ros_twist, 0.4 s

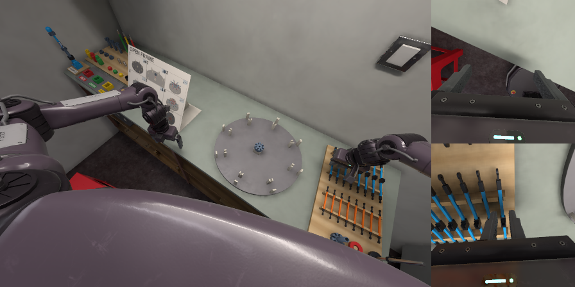R 528 -414 826, 26 -6 -96, 23 97 0, 20. L 436 332 828, 0 0 -100, 0 -100 0, 110. Base. Camera 121 18 1484, 49 13 -86, 26 -96 0

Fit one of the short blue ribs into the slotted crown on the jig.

right_twist: {linear: {x: 0.000, y: -0.004, z: -0.059}, angular: {x: 0.00, y: 0.00, z: 0.00}}
right_gripper: {position: 0.020}
left_twist: {linear: {x: 0.000, y: 0.000, z: 0.000}, angular: {x: 0.00, y: 0.00, z: 0.00}}
left_gripper: {position: 0.110}
cmd_vel: {linear: {x: 0.000, y: 0.000}, angular: {z: 0.000}}
